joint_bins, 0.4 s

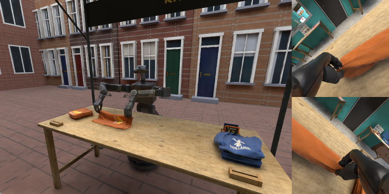R joints 114 58 -105 107 67 -62 56, 566 -267 82, 0 0 -100, 100 1 0, 2, tips 14 37 125, 20 54 126, 3 53 126, -13 47 122, -27 49 110. L joints 110 32 -98 102 63 -74 75, 573 93 90, -1 0 -100, -100 -1 1, 1, tips 18 -44 122, 21 -60 126, 4 -59 125, -13 -55 122, -28 -57 109. Torso joints 184. Base. Camera 1568 746 545, -88 -41 -22, -42 91 0

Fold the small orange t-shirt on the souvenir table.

137 114 130 102 146 125 111 0 128 128 128 128 128 128 128 128 128 128 128 128 128 128 128 134 118 136 96 143 128 102 0 128 127 128 128 128 128 128 128 128 128 128 128 128 129 128 128 128 128 128
